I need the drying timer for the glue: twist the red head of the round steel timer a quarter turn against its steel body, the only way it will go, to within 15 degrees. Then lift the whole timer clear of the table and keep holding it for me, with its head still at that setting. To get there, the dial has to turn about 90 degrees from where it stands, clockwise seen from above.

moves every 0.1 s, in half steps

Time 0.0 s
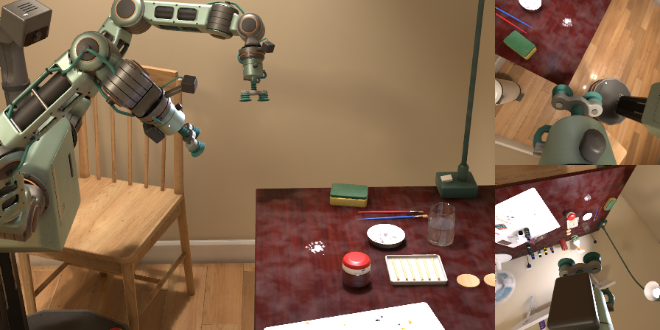C528 R473671600557576530477480595040e382665584 L500710741503584446403490479040e419666792

hold
R506500503495494499500 L500502496500498500500
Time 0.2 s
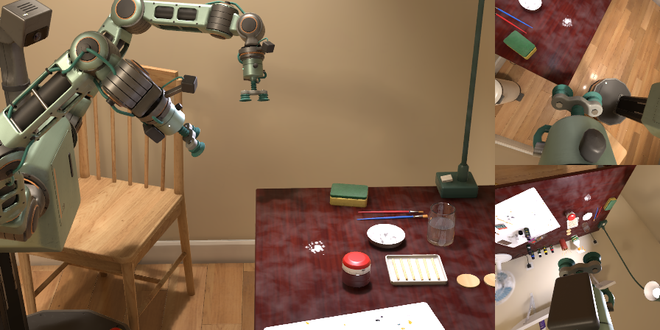C528 R473671600557576530477480595040e382665584 L500710741503584446403490479040e419666792

R519498505488486495500e503488517 L498504489499496498500
R534498510479478492500e511482526 L499508482498492497500
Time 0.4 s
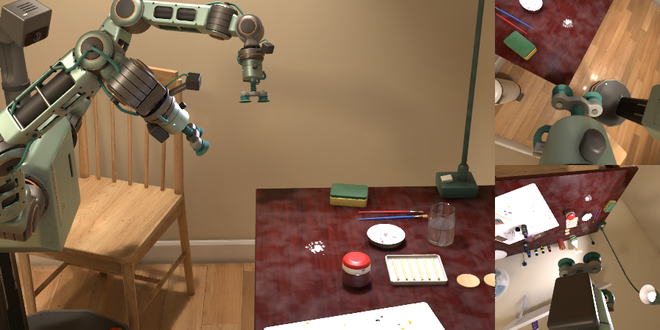C528 R474671600557577529473484595040e382663586 L500710740504584446403490477040e419666792

R543500514471470487500e520484530 L499512475497490495500
R551506519466466485500e531488529 L498514469497488495500
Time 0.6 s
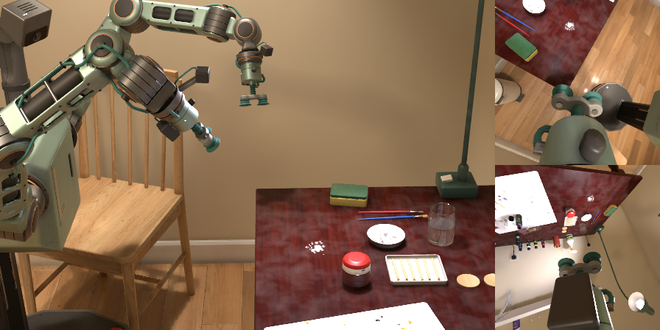C528 R479670602557577528462495592040e385661589 L500712738507584446404491474040e419666793

R556512521461462485500e536490530 L499516466496486493500
R557516522460462486500e538492529 L499514466496486493500
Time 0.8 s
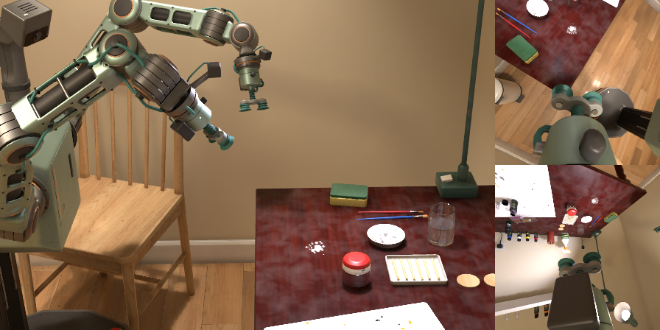C528 R485672604557578525450509586040e388660593 L500713734512583445405493469040e418665793

R557520522460462486500 L497516467496488493500
R556524525460462486500 L495516468496488493500
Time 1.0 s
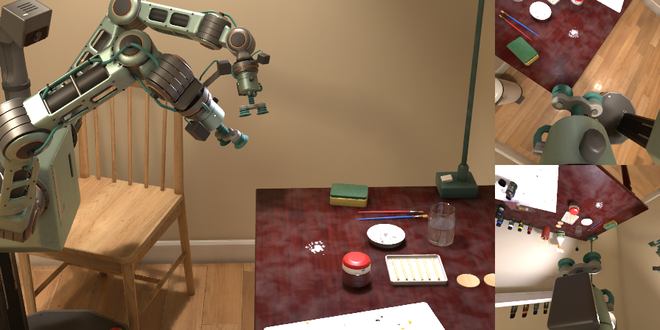C528 R492674607558579521437527573040e392660596 L500715729517581444407495465040e418665793

R556530525461462488500 L495518468496488493500
R555534526461462488500 L497518467497488495500
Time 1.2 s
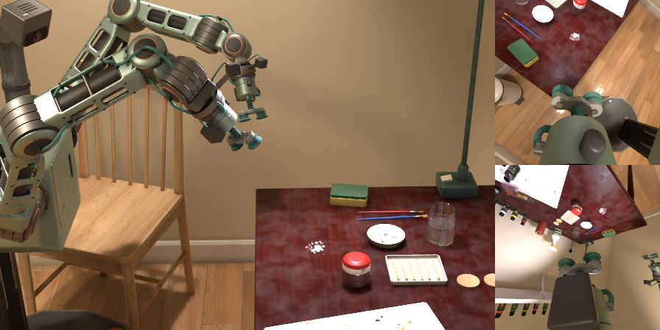C528 R496677609558579518431536563040e396659599 L499717727520580444408496461040e417665793

R554538529459462489500 L497518467495488496500
R554544529459462489500 L494518466494488494500
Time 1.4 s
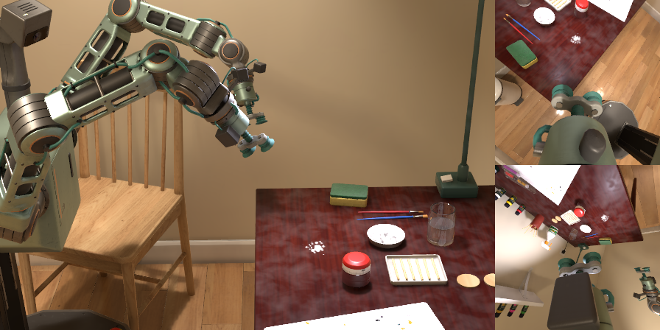C528 R502681612559580515425547546040e399659601 L499719723524579444410497457040e418665793

R552546530459462489500 L495518468494488494500
R552550530459462489500 L495518468494488494500
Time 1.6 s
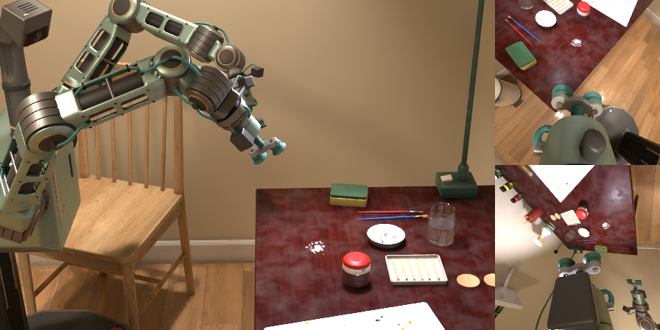C528 R508686615560579511421555528040e402660604 L498721720528578444411498454040e418665793

R550554531458460492500 L495518468495490496500
R549556529459460494500 L495520468495490496500
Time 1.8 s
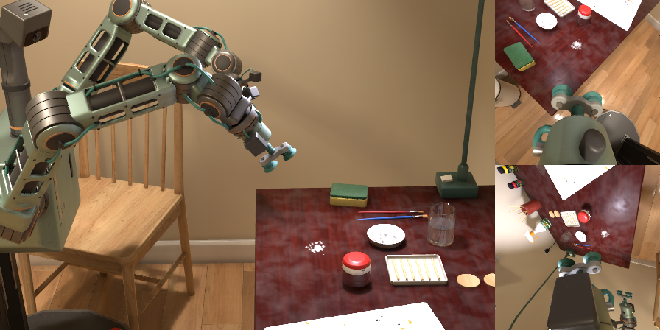C528 R513691618561579508420560508040e406660606 L498723717531576443413499450040e419665792

R549560529459460494500 L495520468494490494500
R548562530461460493500 L495520468494490494500
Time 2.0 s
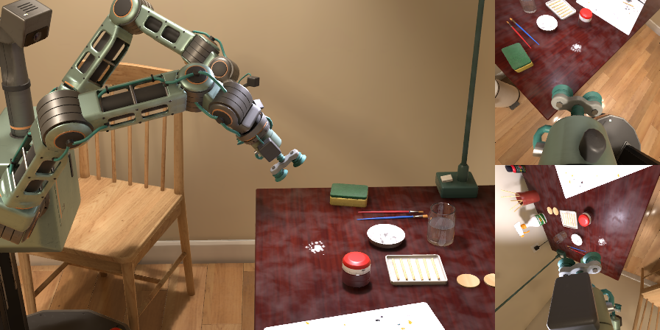C528 R518698621561579505422561487040e410661609 L498725713535574443415499447040e419665791

R547564528461460493500 L495520468494490494500
R546566527460460495500 L495518468494490494500
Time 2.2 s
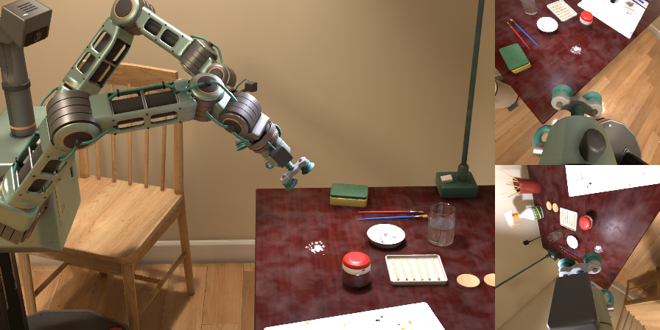C528 R523704624562578503427560467040e414663612 L497727710538573443417500444040e420666790

R546570527461458497500 L495518468493490495500
R544570528464456498500 L495520468493490495500
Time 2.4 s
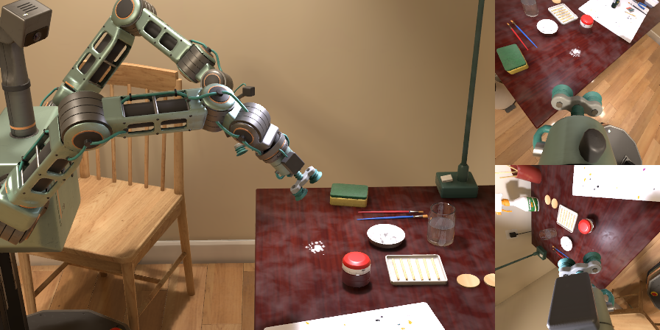C528 R529713628563578502436553444040e418665615 L497729706543570443420500440040e421666788

R542570524465456500500 L496522470493490495500
R539570519465456500500 L495520468494490494500
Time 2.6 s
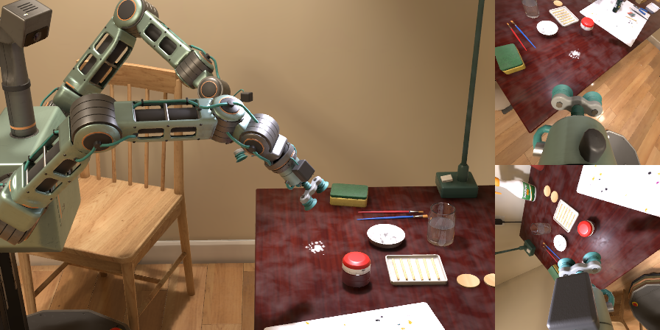C528 R532719630562578502443547432040e422668618 L496731703545568443421500438040e422667787

R537568520466454501500 L495520468494490494500
R533568518466454501500 L494520469493490495500
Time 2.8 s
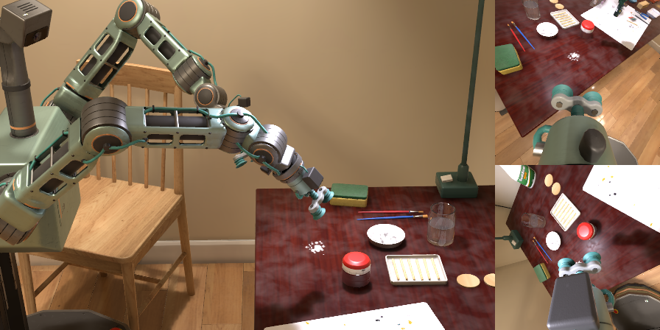C528 R537728632561579503459534416040e427671621 L496734699549566443424500435040e424667785

R532566516466454501500 L495522471493492495500
R529562513466454501500 L496520470493492495500
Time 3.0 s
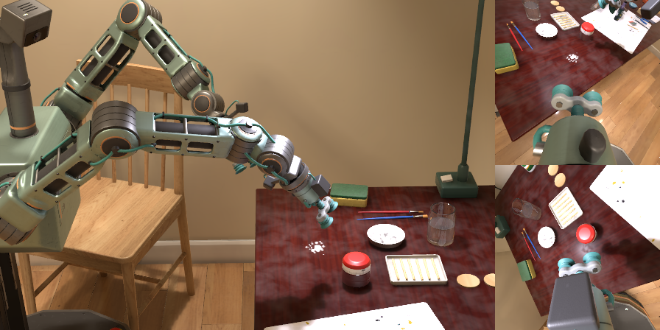C528 R540733633561580503470526408040e431674624 L495735697551564443426500433040e425667783

R527560510466454501500 L495520468493492495500
R523554507468456500500 L496520470493490495500
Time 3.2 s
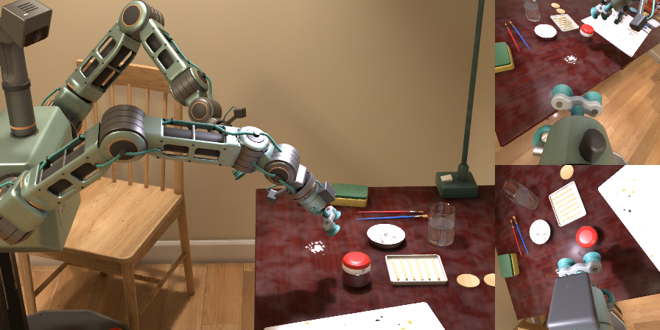C528 R543741635559580503490511401040e434678627 L495738693555561443428499430040e427668780

R521548504469460499500 L496520473493492495500
R515538503474466499500 L496516477494494497500
